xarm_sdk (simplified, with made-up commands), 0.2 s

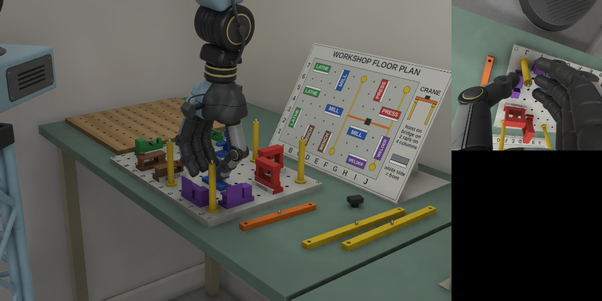R 239 -408 99, 3 10 -99, 38 92 10, 24, tips 0 -24 176, 30 22 178, 0 23 178, -30 22 178. Camera -813 -743 539, 90 26 -35, 28 -96 0
arm.set_servo_cartesian([238.7, -408.4, 98.6, 174.3, -0.4, 157.7])
arm.set_gripper_position(135)
arm.move_thumb(0.0, -24.2, 175.9)
arm.move_index(30.3, 22.0, 178.3)
arm.move_middle(0.0, 23.3, 178.4)
arm.move_ring(-30.3, 21.8, 178.2)

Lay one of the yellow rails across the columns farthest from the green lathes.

arm.set_servo_cartesian([238.8, -410.0, 122.4, 174.2, -0.4, 157.7])
arm.set_gripper_position(133)
arm.move_thumb(0.0, -24.7, 176.1)
arm.move_index(30.3, 22.4, 178.5)
arm.move_middle(0.0, 22.5, 178.4)
arm.move_ring(-30.3, 22.2, 178.3)
